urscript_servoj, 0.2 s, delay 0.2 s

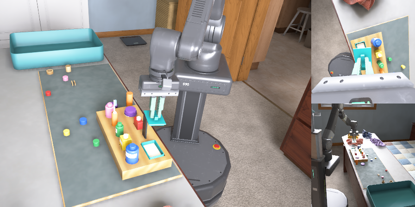R joints 13 42 86 -2 48 -30, 551 -182 905, 6 -4 -100, 31 -95 5, 11. Torso joints 456. Base. Camera 1246 -162 1400, -83 -3 -55, -8 99 8
servoj([0.2215, 0.7333, 1.5054, -0.0306, 0.8401, -0.5153])
rq_move(230)
set_torso([0.456])
set_base([0.000, 0.000, 0.0000])

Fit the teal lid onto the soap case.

servoj([0.2162, 0.8974, 1.5423, -0.0366, 0.6272, -0.6760])
rq_move(255)
